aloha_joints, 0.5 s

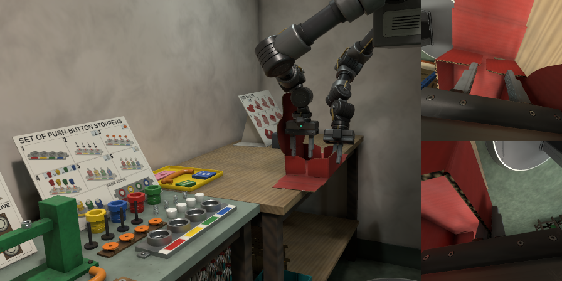R joints 48 29 -114 103 -22 -28 48, 291 -68 778, -1 47 -88, -100 -2 0, 3. L joints 60 9 -104 92 -72 -30 82, 384 67 829, 1 0 -100, 100 1 1, 52. Torso joints 890. Base. Camera -69 1464 1160, 51 -84 -18, -86 -51 -5
[1.052, 0.166, -1.807, 1.604, -1.258, -0.530, 1.424, 0.48, 0.845, 0.499, -1.982, 1.793, -0.392, -0.492, 0.834, 0.02, 0.890, 0.000, 0.000, 0.000]

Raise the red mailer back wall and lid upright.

[1.021, 0.162, -1.817, 1.579, -1.233, -0.537, 1.396, 0.47, 0.844, 0.500, -1.978, 1.792, -0.390, -0.498, 0.843, 0.00, 0.889, 0.000, 0.000, 0.000]
